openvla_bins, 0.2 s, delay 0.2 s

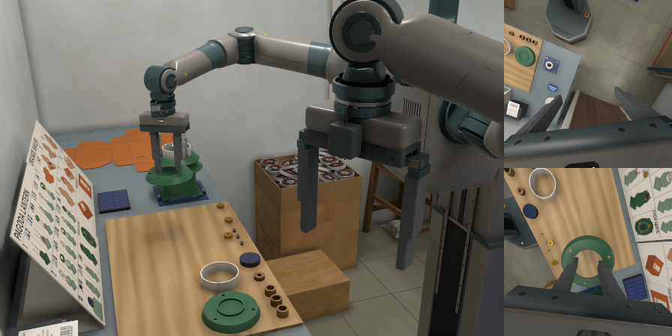R -237 5 1482, 2 93 37, -98 -6 19, 48. L 128 88 658, 2 93 38, 75 24 -62, 128. Base. Camera 770, -2 -93 -38

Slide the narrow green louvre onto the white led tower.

125 103 158 128 128 128 107 128 128 128 128 128 128 255 128 128 128
